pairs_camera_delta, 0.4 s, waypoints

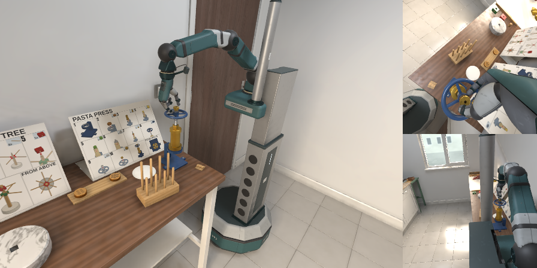R -122 -125 994, 35 54 76, -60 76 -26, 16, tips 15 25 124, 15 70 125, 7 43 74. Base. Camera 1528, 8 -89 -45

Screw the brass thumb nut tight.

position x=+5 y=+1 z=-1 rotation rx=+4.2 ry=-48.5 rz=-24.7 grip=-1 thumb thumb_x=+0 thumb_y=+0 thumb_z=+0 index index_x=+0 index_y=+0 index_z=+0 middle middle_x=+0 middle_y=+0 middle_z=+0 | base forward=+0 left=+0 turn_left=+0.0
